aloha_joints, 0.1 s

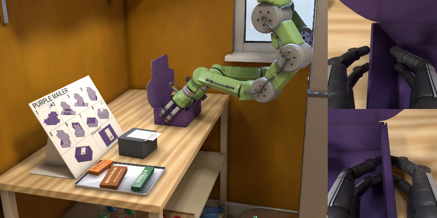R joints -16 -38 52 80 142 62 -80, 528 -144 29, 71 -9 -69, -9 -100 4, 4, tips 18 -5 144, 18 15 144, -18 15 144, -18 -6 141. L joints -23 -35 61 72 146 68 -86, 540 68 48, 67 -3 -74, -5 -100 0, 35, tips 18 20 147, 18 -30 146, -18 -30 147, -18 30 147. Torso joints 718. Base. Camera -42 1767 656, 31 -90 -31, -95 -32 -4
[-0.394, -0.613, 1.059, 1.258, 2.545, 1.194, -1.500, 0.28, 0.018, 0.020, 0.147, 0.018, -0.030, 0.146, -0.018, -0.030, 0.147, -0.018, 0.030, 0.147, -0.277, -0.661, 0.905, 1.403, 2.486, 1.077, -1.399, 0.03, 0.018, -0.005, 0.144, 0.018, 0.015, 0.144, -0.018, 0.015, 0.144, -0.018, -0.006, 0.141, 0.718, 0.000, 0.000, 0.000]

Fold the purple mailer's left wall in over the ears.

[-0.397, -0.618, 1.040, 1.266, 2.525, 1.156, -1.465, 0.25, 0.018, 0.015, 0.147, 0.018, -0.031, 0.147, -0.018, -0.029, 0.146, -0.018, 0.029, 0.146, -0.269, -0.664, 0.892, 1.405, 2.508, 1.044, -1.393, 0.00, 0.018, 0.006, 0.139, 0.018, 0.001, 0.138, -0.018, -0.001, 0.137, -0.018, -0.004, 0.140, 0.717, 0.000, 0.000, 0.000]
